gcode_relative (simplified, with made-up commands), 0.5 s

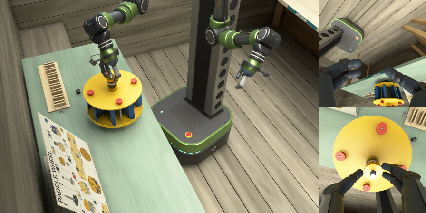R 650 117 239, 0 -1 -100, 1 -100 1, 41, tips 0 -30 145, 12 28 147, -12 29 147. L 234 479 202, 18 -30 -94, 87 50 1, 45, tips 0 32 129, 12 -30 130, -12 -31 131. Base. Camera 1232 1141 1230, -45 -54 -71, -76 64 -1

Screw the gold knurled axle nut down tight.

T1 G91 G1 X0.0 Y0.2 Z-0.9 A0.4 B0.1 C32.0 S31.2
T1 M100 (thumb) 0.0 8.4 1.0
T1 M100 (index) 0.0 -9.3 0.1
T1 M100 (middle) 0.0 -10.1 0.1
T2 G91 G1 X0.4 Y-0.1 Z-0.1 A0.0 B0.0 C0.0 S45.6
